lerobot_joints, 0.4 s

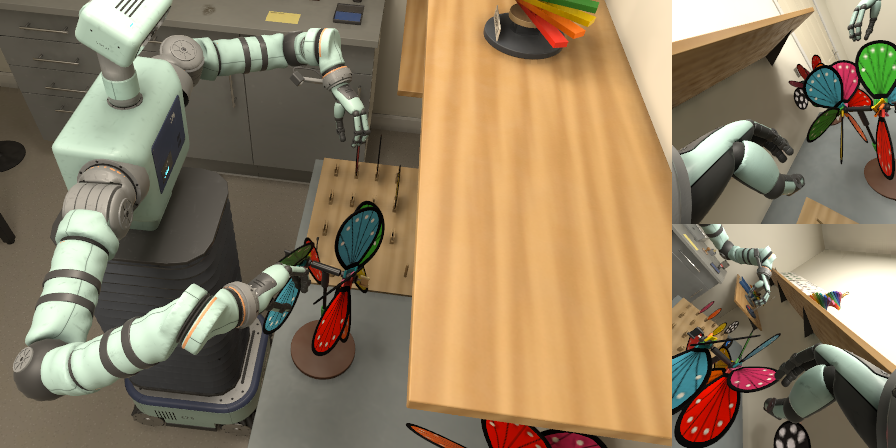R joints 5 83 30 103 146 -79 -21, 415 -392 1248, 41 25 -88, 48 76 44, 26, tips 13 20 104, 20 59 106, 5 58 105. L joints 71 48 -33 112 98 -86 62, 473 37 1222, 5 -32 -95, -76 60 -25, 26, tips 13 -20 104, 20 -58 105, 6 -58 105. Torso joints 314. Base. Camera 507 -881 1994, -4 66 -75, 99 10 3
{"right_j1.pos": 4.7, "right_j2.pos": 83.1, "right_j3.pos": 30.5, "right_j4.pos": 103.0, "right_j5.pos": 145.9, "right_j6.pos": -78.8, "right_j7.pos": -21.5, "right_grip.pos": 32, "right_thumb_x.pos": 12.7, "right_thumb_y.pos": 20.3, "right_thumb_z.pos": 104.3, "right_index_x.pos": 19.9, "right_index_y.pos": 58.5, "right_index_z.pos": 105.6, "right_middle_x.pos": 5.4, "right_middle_y.pos": 58.3, "right_middle_z.pos": 104.8, "left_j1.pos": 71.5, "left_j2.pos": 48.5, "left_j3.pos": -33.3, "left_j4.pos": 112.3, "left_j5.pos": 98.2, "left_j6.pos": -85.7, "left_j7.pos": 62.0, "left_grip.pos": 32, "left_thumb_x.pos": 13.2, "left_thumb_y.pos": -20.1, "left_thumb_z.pos": 104.1, "left_index_x.pos": 20.4, "left_index_y.pos": -58.2, "left_index_z.pos": 104.9, "left_middle_x.pos": 5.7, "left_middle_y.pos": -58.5, "left_middle_z.pos": 105.4, "t1.pos": 313.9, "forward.pos": 0.0, "left.pos": 0.0, "turn_left.pos": 0.0}

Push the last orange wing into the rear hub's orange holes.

{"right_j1.pos": 4.7, "right_j2.pos": 83.1, "right_j3.pos": 30.5, "right_j4.pos": 103.0, "right_j5.pos": 145.8, "right_j6.pos": -78.8, "right_j7.pos": -21.5, "right_grip.pos": 32, "right_thumb_x.pos": 12.8, "right_thumb_y.pos": 20.1, "right_thumb_z.pos": 104.3, "right_index_x.pos": 19.9, "right_index_y.pos": 58.2, "right_index_z.pos": 105.1, "right_middle_x.pos": 5.3, "right_middle_y.pos": 58.5, "right_middle_z.pos": 104.9, "left_j1.pos": 60.9, "left_j2.pos": 57.2, "left_j3.pos": -30.4, "left_j4.pos": 114.7, "left_j5.pos": 96.2, "left_j6.pos": -85.8, "left_j7.pos": 60.3, "left_grip.pos": 32, "left_thumb_x.pos": 12.9, "left_thumb_y.pos": -19.6, "left_thumb_z.pos": 103.9, "left_index_x.pos": 20.2, "left_index_y.pos": -57.4, "left_index_z.pos": 104.9, "left_middle_x.pos": 5.7, "left_middle_y.pos": -58.3, "left_middle_z.pos": 105.0, "t1.pos": 314.1, "forward.pos": 0.0, "left.pos": -0.1, "turn_left.pos": 0.0}
